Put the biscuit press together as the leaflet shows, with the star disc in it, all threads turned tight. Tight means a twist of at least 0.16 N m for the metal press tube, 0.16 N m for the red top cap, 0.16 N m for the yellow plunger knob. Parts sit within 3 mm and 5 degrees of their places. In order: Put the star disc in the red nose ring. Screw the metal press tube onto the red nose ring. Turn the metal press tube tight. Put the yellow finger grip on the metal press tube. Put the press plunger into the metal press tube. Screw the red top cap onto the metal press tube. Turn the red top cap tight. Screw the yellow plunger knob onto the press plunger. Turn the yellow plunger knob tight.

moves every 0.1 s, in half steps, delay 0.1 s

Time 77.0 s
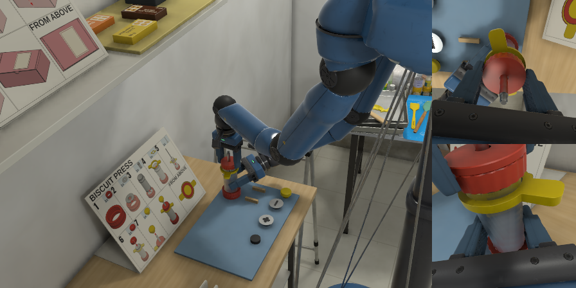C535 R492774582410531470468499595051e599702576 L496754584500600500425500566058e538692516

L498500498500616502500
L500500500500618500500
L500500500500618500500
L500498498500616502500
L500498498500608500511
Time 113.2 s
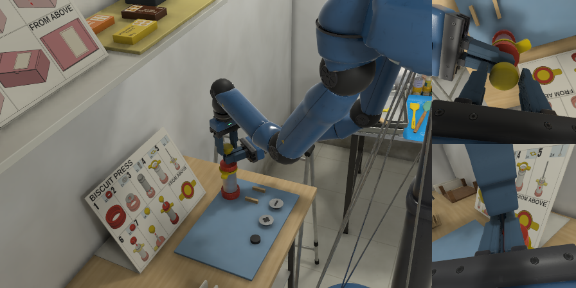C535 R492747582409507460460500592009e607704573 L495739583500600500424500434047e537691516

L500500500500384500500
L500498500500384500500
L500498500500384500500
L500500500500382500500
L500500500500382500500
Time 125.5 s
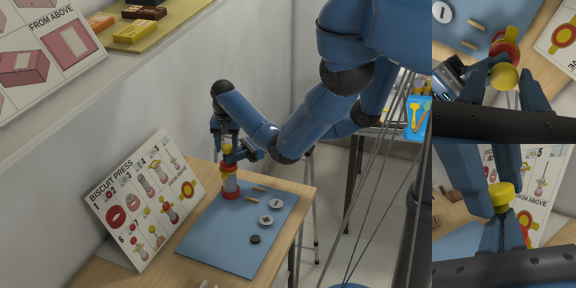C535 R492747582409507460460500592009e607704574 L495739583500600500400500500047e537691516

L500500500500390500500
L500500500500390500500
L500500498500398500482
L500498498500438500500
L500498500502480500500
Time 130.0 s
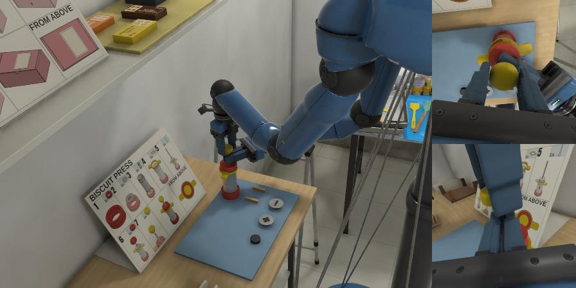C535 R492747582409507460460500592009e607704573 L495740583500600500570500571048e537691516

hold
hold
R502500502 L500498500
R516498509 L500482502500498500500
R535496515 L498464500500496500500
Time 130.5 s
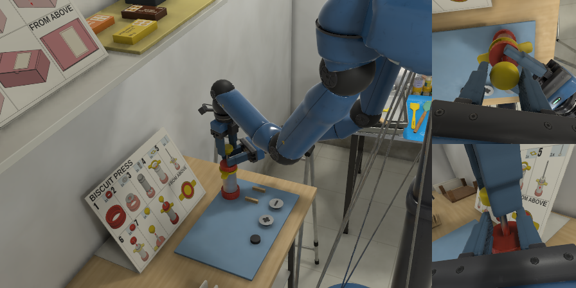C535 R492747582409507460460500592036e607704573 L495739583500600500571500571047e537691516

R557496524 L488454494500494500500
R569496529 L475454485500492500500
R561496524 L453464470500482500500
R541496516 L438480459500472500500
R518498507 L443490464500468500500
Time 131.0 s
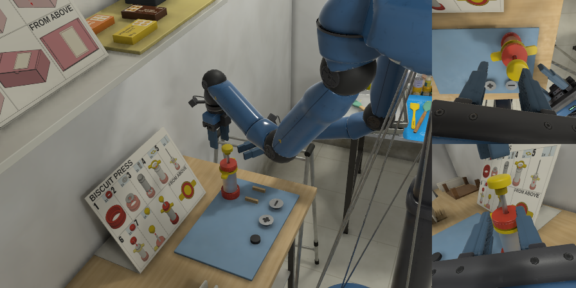C535 R507746589409507460460500592036e617705570 L487728578500600500562500579047e534690516

L461496474500470500500
R500500500 L480498487498480500500
hold
hold
hold
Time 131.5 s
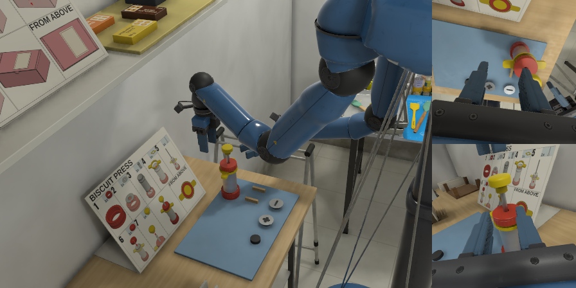C535 R508746589409507460460500592036e618705569 L480727574500600500546500589047e529689515

hold
hold
R498500500 L498500498
hold
hold
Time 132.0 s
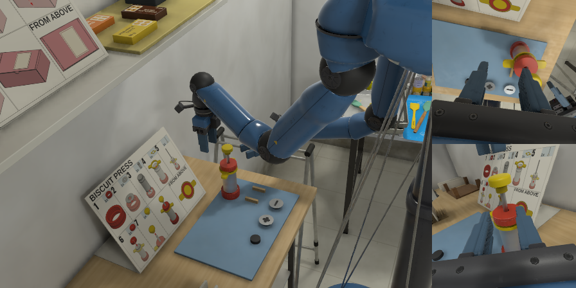C535 R509746589409507460460500592036e618705569 L480727573500600500547500588047e530689515

hold
hold
hold
hold
hold
hold
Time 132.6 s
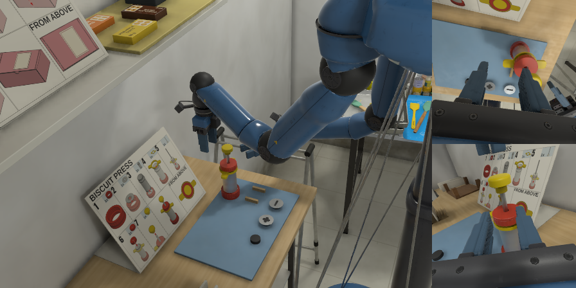C535 R509746589409507460460500592036e618705569 L480727574500600500547500588047e530689515

hold
hold
hold
hold
hold
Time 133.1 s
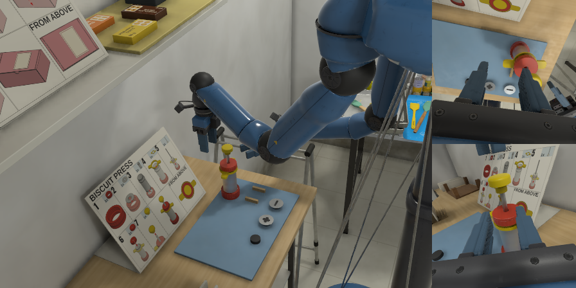C535 R509746589409507460460500592036e618705569 L480727574500600500547500588047e530689515

done
